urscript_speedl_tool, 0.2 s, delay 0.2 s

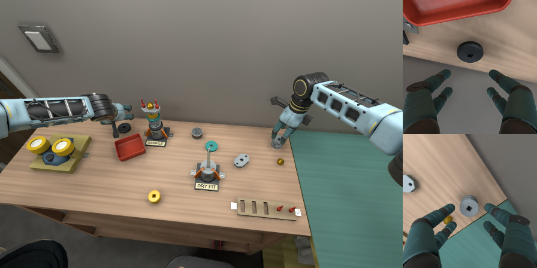R 306 555 430, 0 100 0, 70 0 72, 50, tips 18 -33 131, 19 33 131, -19 33 131, -19 -33 131. L -335 563 525, -17 79 59, -96 0 -27, 65, tips 19 41 131, 19 -41 131, -19 -41 131, -19 40 131. Base. Camera 1481, 0 79 61, 100 0 0

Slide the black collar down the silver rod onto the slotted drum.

speedl(in_tool([0.000, 0.000, 0.000, 0.00, 0.00, 0.00]), a=5) # right
rq_move(139) # right
set_thumb([0.000, 0.000, 0.000]) # right
set_index([0.000, 0.000, 0.000]) # right
set_middle([0.000, 0.000, 0.000]) # right
set_ring([0.000, 0.000, 0.000]) # right
speedl(in_tool([0.010, 0.001, 0.014, 0.00, 0.00, 0.00]), a=5) # left
rq_move(106) # left
set_thumb([0.000, 0.000, 0.000]) # left
set_index([0.000, 0.000, 0.000]) # left
set_middle([0.000, 0.000, 0.000]) # left
set_ring([0.000, 0.000, 0.000]) # left
set_base([0.000, 0.000, 0.00])
